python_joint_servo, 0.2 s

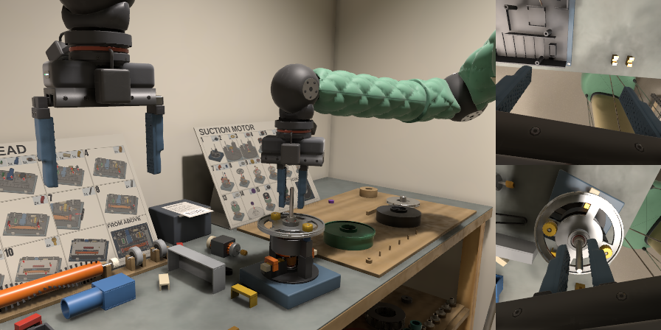R joints 52 29 -83 119 55 -94 138, 532 32 990, 0 0 -100, -79 -62 0, 24. L joints 50 85 -72 138 71 -78 55, 456 407 1106, 0 0 -100, 0 -100 0, 110. Torso joints 930. Base. Camera -29 580 1204, 77 -61 -18, -62 -79 1
right.servo_j([0.914, 0.499, -1.455, 2.069, 0.960, -1.646, 2.415])
right.gripper.move(0.024)
left.servo_j([0.871, 1.488, -1.262, 2.414, 1.233, -1.356, 0.955])
left.gripper.move(0.110)
torso.move(0.930)
base.move(0.000, 0.000, 0.000)

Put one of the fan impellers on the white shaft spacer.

right.servo_j([0.938, 0.531, -1.423, 2.083, 1.002, -1.660, 2.388])
left.servo_j([0.870, 1.487, -1.262, 2.415, 1.231, -1.357, 0.956])
